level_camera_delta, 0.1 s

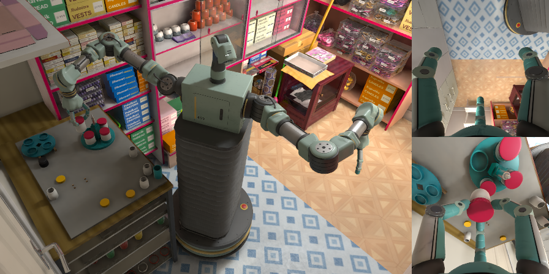R -589 1071 1188, 0 100 0, 89 0 -46, 43, tips 0 -29 145, 25 16 145, -26 14 145. L 632 1026 936, 0 100 0, -94 0 35, 142, tips 0 82 147, 71 -41 147, -71 -41 147. Base. Camera 1270, 2 70 71, 100 -3 0

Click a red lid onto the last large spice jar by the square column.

R493488566500491500485t500529486i465479478m535479477 L500500500500500500500 B500500500
